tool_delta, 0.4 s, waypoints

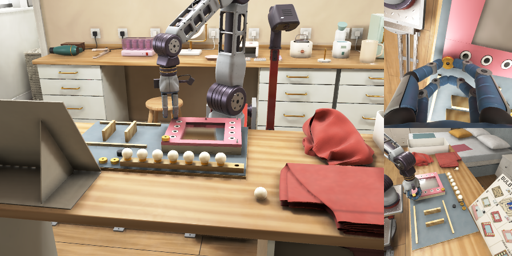R -88 449 1263, 0 100 1, 11 1 -99, 16, tips 19 -16 146, 18 17 146, -18 5 142, -18 -5 142. Base. Camera 1314, -1 37 93, 100 2 0

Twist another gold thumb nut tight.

R506485499500500602485t500527486i500462478m500476485r500524485 B500500500
